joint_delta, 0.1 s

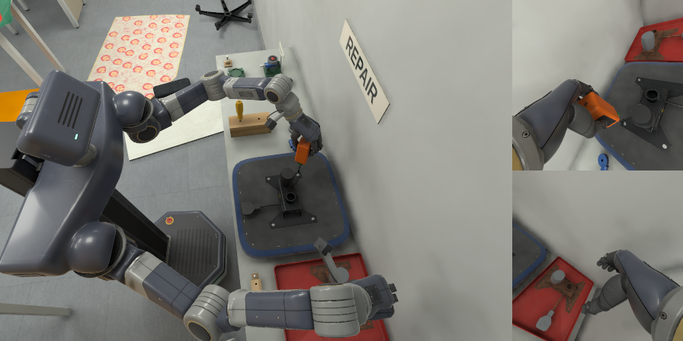R joints 26 98 -28 37 47 -94 -13, 677 -318 361, 0 1 -100, 98 21 0, 88, tips 15 -5 124, 20 98 126, 4 98 125, -13 99 122, -28 99 105. L joints 35 88 -62 72 78 -76 4, 624 146 251, 1 -6 -100, -86 51 -4, 36, tips 15 -23 124, 21 -73 125, 4 -73 125, -12 -64 121, -27 -67 109. Torso joints 503. Base. Camera 460 -374 1039, 0 49 -87, 100 -3 -2

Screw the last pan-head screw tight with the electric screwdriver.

R500499500501500500500501t500500500m500500501r500500500l500500501 L500493497506494505503485t504462485i499525492m500513496r501501500l500500500
